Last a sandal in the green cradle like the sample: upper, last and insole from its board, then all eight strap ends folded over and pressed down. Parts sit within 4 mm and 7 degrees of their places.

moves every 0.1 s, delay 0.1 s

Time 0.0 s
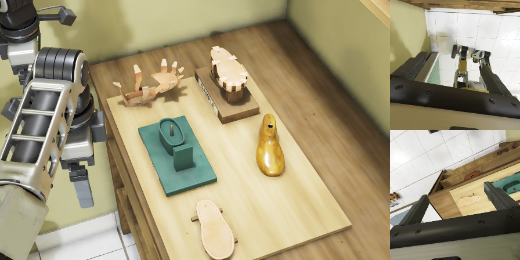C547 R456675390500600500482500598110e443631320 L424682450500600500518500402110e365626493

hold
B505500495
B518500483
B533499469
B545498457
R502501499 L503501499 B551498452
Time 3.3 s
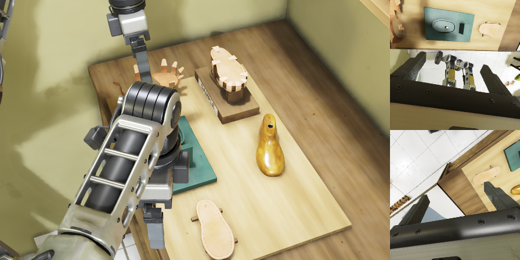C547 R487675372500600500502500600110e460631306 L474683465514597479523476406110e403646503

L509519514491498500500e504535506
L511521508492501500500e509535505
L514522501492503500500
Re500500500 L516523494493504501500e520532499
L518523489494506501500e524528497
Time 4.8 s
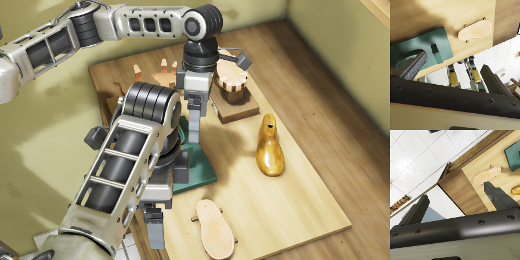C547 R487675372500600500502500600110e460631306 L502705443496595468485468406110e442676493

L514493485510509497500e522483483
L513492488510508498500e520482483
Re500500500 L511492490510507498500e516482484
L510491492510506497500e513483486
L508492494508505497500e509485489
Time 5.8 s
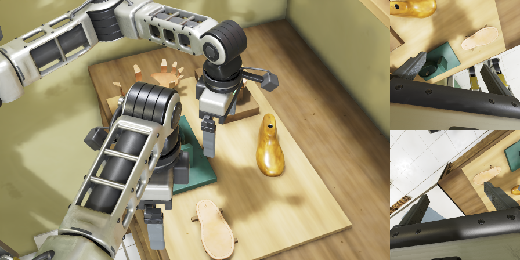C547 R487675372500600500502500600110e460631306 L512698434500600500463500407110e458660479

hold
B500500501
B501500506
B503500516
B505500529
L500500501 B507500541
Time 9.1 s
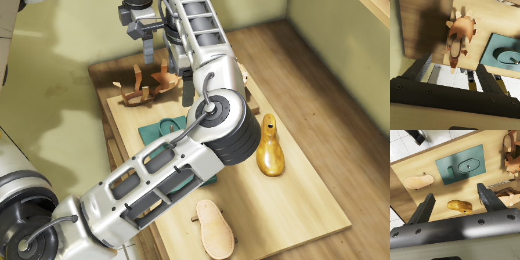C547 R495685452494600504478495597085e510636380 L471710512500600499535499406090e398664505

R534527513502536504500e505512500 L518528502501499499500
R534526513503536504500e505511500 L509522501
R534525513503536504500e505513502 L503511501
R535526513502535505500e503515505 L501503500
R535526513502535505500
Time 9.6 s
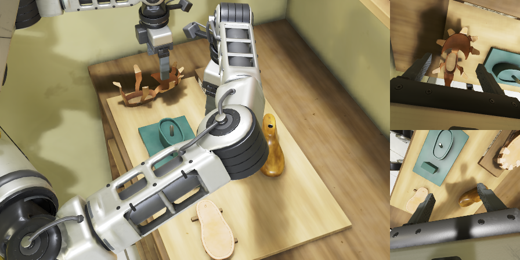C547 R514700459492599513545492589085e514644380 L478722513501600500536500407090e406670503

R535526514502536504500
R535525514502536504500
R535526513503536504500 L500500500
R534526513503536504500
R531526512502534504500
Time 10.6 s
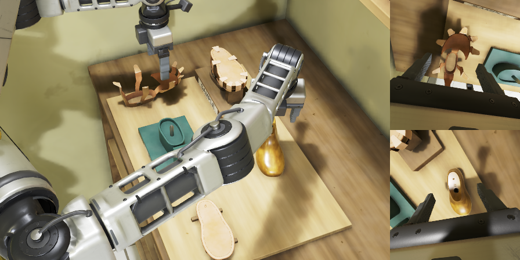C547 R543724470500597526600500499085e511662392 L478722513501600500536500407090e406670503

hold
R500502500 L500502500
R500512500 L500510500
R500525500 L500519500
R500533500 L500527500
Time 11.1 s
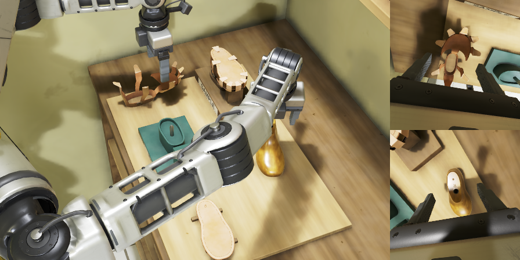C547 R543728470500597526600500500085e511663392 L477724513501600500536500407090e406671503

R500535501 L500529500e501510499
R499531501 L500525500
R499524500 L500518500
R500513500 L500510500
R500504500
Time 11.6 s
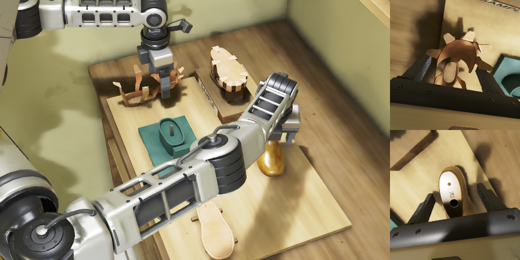C547 R543744470500597526600500500085e509673394 L477737513501600500536500407090e406677502

R500500500
hold
hold
R500500500500500500460 L499500500500500500475
R500500500500500500460
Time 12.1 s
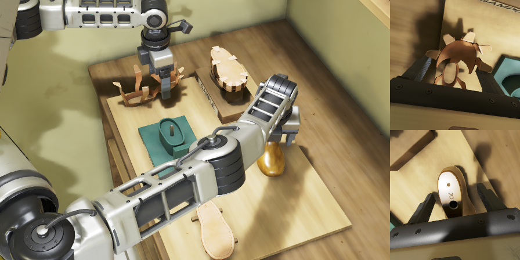C547 R543744470500597526600500500085e509674394 L478737513501600500536500407089e406677502

R500500500500500500460
R500500500500500500460
R500497500500500501490 L500498500500501501500
R499484500500501503490 L500485500500504500500
R497468499501502507490 L501469500500508500500
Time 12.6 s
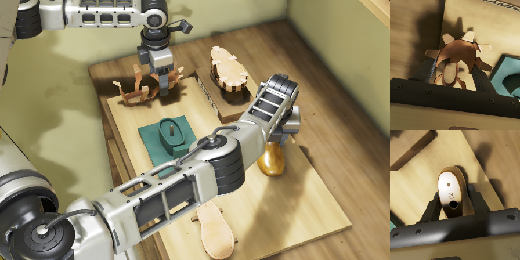C547 R543743470499597526600501500052e509674395 L477736513500600500535500406068e406677502

R491460493501505516500 L501457497500517500500
R484462487501507525500 L502453491500527500500
R479464482501508528500 L504457482500533500500
R477464479501509529500 L507465471500536501500
R476464477502509530500 L510478460500535501500
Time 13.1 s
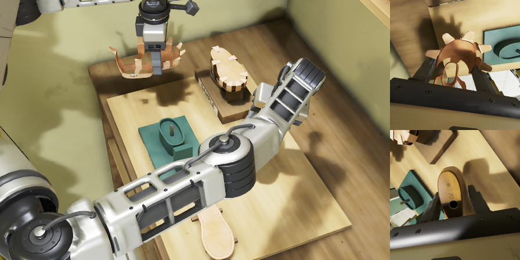C547 R535724464467589530592538488052e513668389 L479714507501600500490500400068e406668502

R475464477502508530500 L512490453500533500500e514491493
R475464476501508530500e515499463 L512497450499530500500e515494492
R475464476501508530500 L512500450499528500500e517499491
R475463476502509530500 L512502450500528500500e519499489
R476465476501509530500 L512503451500528500500
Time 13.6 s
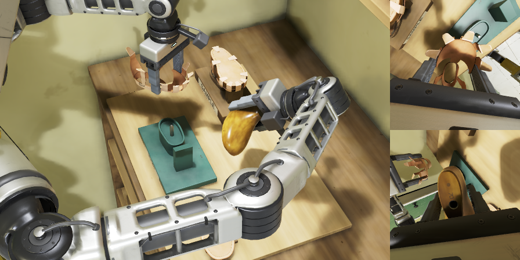C547 R522704452430559541555581478052e522667370 L485710481500600500436500423068e414664498

R478463476501508529500 L512501451499527500500
R479464477502508528500 L511501453499526500500
R483470481502507524500 L509502463500521500500
R488478486501505518500 L506501474500514500500
R493488493500502510500 L503501487500507500500
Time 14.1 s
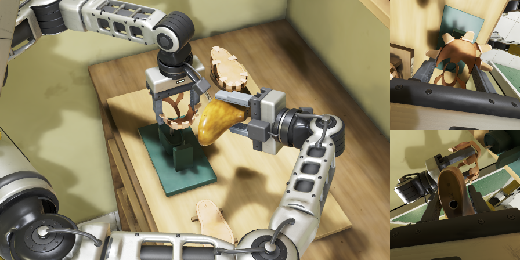C547 R511686440418519554507597476052e524672347 L491711457500600500408500460068e426665490

hold
hold
hold
L500509500
L500519500
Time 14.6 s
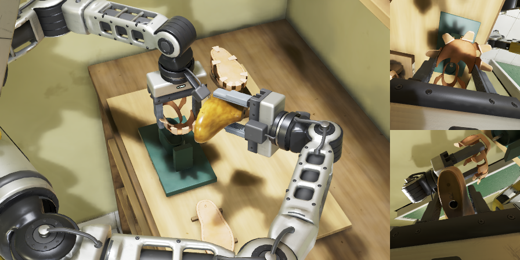C547 R510684439417514555501597476052e524673344 L491711455500600500407500464068e428665489

L500525500
L499526500
L499522500
L500516499
L500508500e500500500
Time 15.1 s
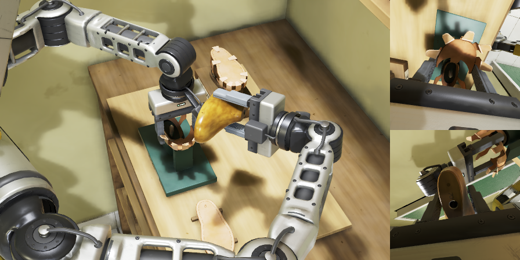C547 R510684439417514555501597476052e524673344 L491724455500600500407500464068e427671489

hold
hold
hold
R500499500 L500501500500500500517
hold
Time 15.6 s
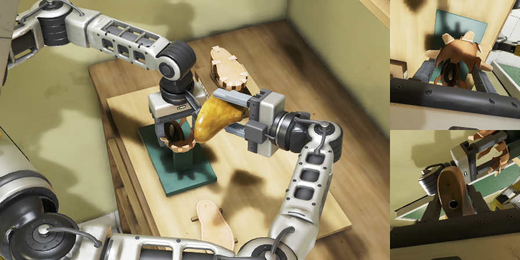C547 R510684439417514555501597476052e524673344 L491725455500600500407500464068e427671489

hold
hold
L500497500
L500485500
L500471499500500499500
L501460498499501494500
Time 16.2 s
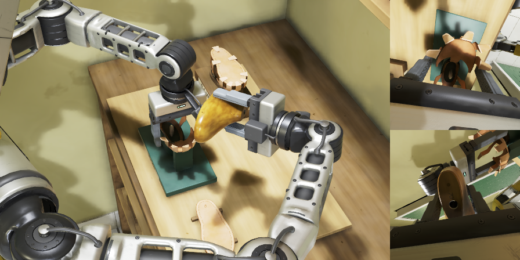C547 R510684439417514555501597476052e524673344 L491723455500600500407500464085e427670489

L502458496499503488500
L504469494498504481500
L505483491498505476500
L505489490498506473500
L505488490497507472500
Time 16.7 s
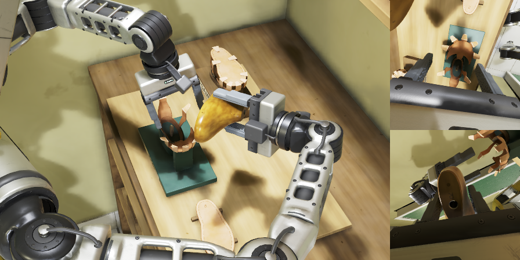C547 R510684439417514555501597476052e524673344 L493705453527596497408525469085e420666495

L504488490497506473500
L504487490497506473500e472514513
L504486489497506473500
L503486489498506473500
L502486489498506472500
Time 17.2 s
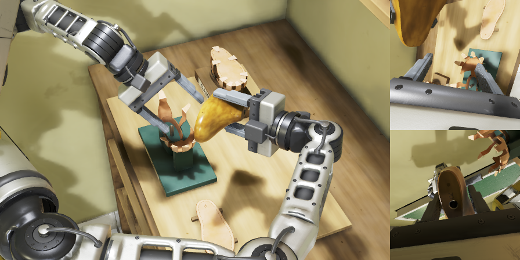C547 R510684439417514555501597476052e524673344 L495698447571569486430567476085e405674503

L502485490497506472500
L502484490497506473500
L501484490498506473500
L500484489498506472500
L503484489498506473500
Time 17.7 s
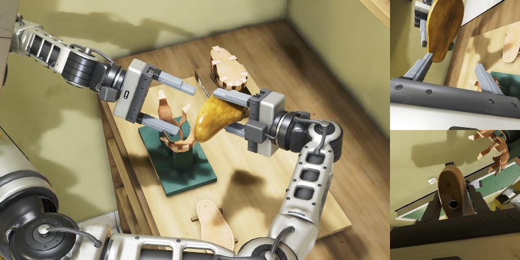C547 R510684439417514555501597476052e524673344 L496690441593525474469593478085e393691503

L516486487498505478500
L529489485499503485500
L532493486500501493500
L526496490500500498500
L514498495
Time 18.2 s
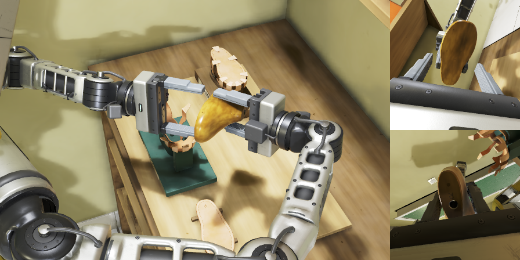C547 R510684439417514555501597476052e524673344 L506683434594492467501597477085e398708493

hold
hold
hold
L500500500500500500460
L500500500500500500460
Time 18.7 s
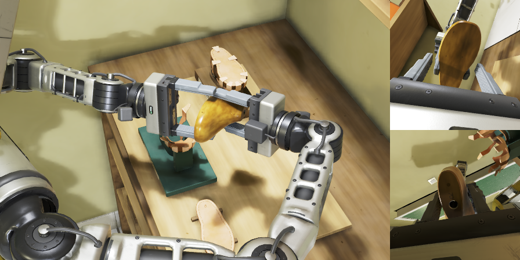C547 R510684439417514555501597476052e524673344 L509683432594491467501597477083e402708492

L500500500500500500460
L500501500500500500490
L500501500500500500490
L500500500500500500490
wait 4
R500500500500500501536
hold
hold
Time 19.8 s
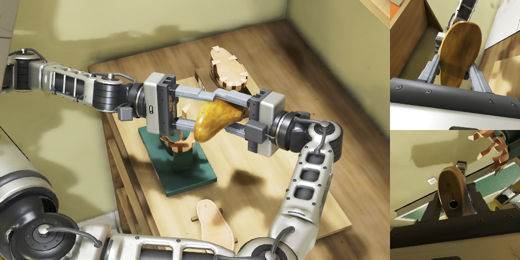C547 R510684439417514555501597476063e524673344 L509683432594492467501597477056e402708492

hold
R506499495 L493500503500500501500
R518498488500500499500 L481503509500499505500
R521503480500497494500 L478505514501497512500
R514516474500491485500 L485507515502496520500
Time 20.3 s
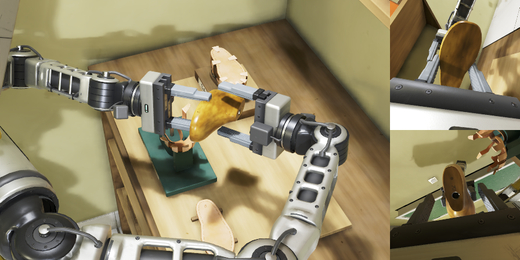C547 R514684437417514555501597476088e524673343 L506684434595495468497597477056e398706494

R505527474499487478500 L492509515502495526500
R496531477499485475500e500489496 L495509516503494528500
R491533479499485474500 L494508516503494528500
R490533481499485474500 L494508516502494528500
R491533481499484474500 L493508515502494528500
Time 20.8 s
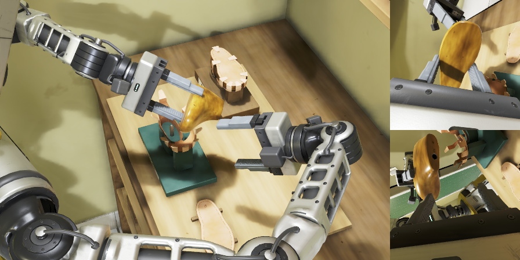C547 R515697424419547535543588480088e524669341 L500688443589540478456587479056e400679504

R492533481498484474500 L492508515503494528500
R493532482499485473500 L491507514503494527500
R493532482499485473500 L491506514502494527500
R495532483499485474500 L491506514502494528500
R497532485499485474500e499495495 L490505514502495528500
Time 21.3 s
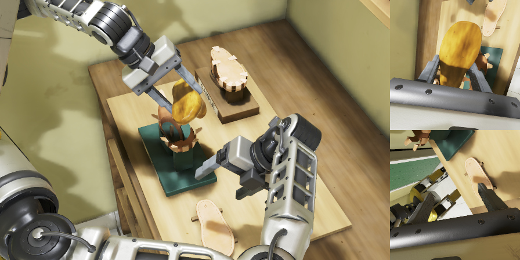C547 R511715413446583513584555498088e523666336 L496693451558581490420554475056e408662501

R498532487499485474500e499495498 L490504514502494528500e523486485
R500533490499485474500 L489504515503494527500
R502530493499487477500 L490504513503495525500
R503523496499489481500 L493500510502496519500
R502515498499493488500 L495500506501497512500
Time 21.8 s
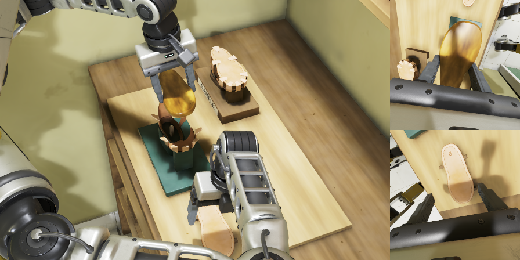C547 R510733407488599502597511523088e523665335 L490695459510599498406509467056e421654492

R501506500500497495500 L498500503501499505500
hold
hold
R500509500 L500513500
R501519500 L500527501
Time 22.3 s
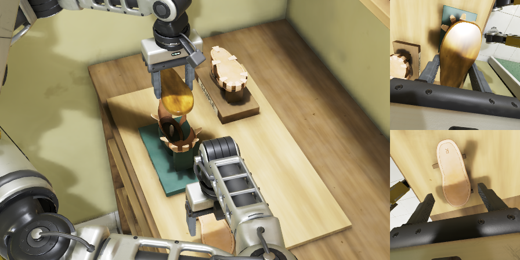C547 R510737407500600501596500530088e523665337 L489695461499600499406499465056e424653490

R500521500 L500537501
R500517500 L500540500
R500510500 L500536499e500516502
L500528500e500510501
L500522500
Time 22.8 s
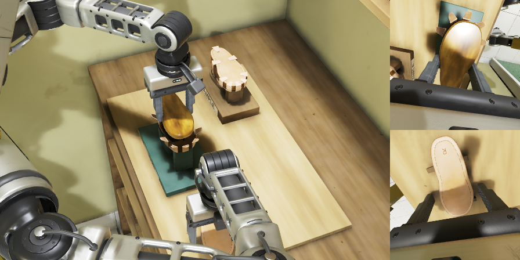C547 R511745407499600501596500529088e524669338 L489714461499600499406499465056e424663492

L500518500
L500511500
hold
hold
hold
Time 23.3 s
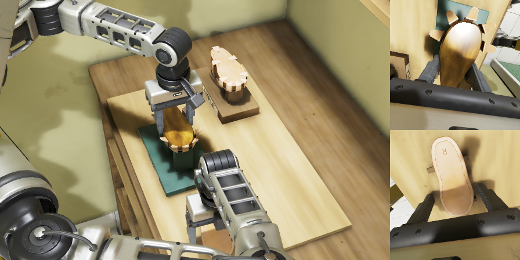C547 R511745407499600501596500529088e524669338 L489721461500600499406499465056e424666492

R500500500500500500474 L500501500500500500529
hold
hold
hold
R500491500 L500493500
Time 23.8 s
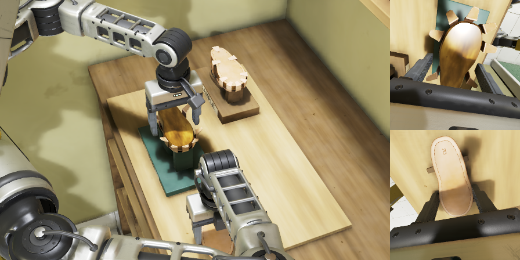C547 R511745407499600501596500529065e524669338 L489722461500600499406499465085e424667492

R500475500e500486497 L500482500e500497499
R500460500 L497470502e497483501
R500451500499499500500 L490464505
R499448503499498500500 L480469511
R496448508500498500500 L468482518
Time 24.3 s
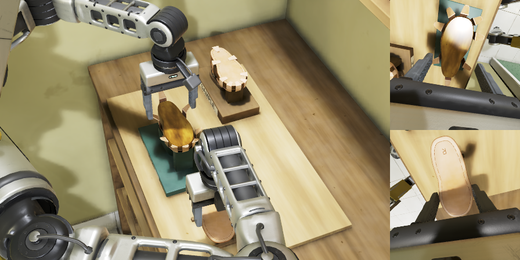C547 R511727407500600501595500530065e523662336 L486708462500600499406500465085e422661493

R492455519 L460492523
R487465533500499500500e501480534 L458495524
R483478543500498500500e499481547 L459496523
R481491548500498500500 L460496523
R480499549 L466497520
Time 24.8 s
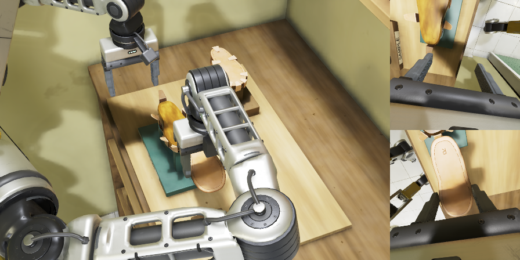C547 R504708423500600501594500533065e523652349 L465704475500600499406500465085e402659504

R479502550501499500500 L475498514
R480503550501498500500 L484499508
R481502549 L493499504
R483502543
R486502533501499500500
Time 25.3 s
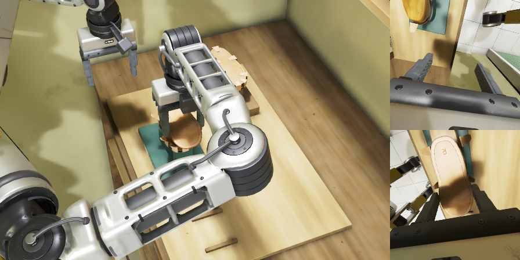C547 R493708450499600501594500535065e517651378 L455703480500600499406500465085e389660507

R492501521
R497500509
hold
hold
hold
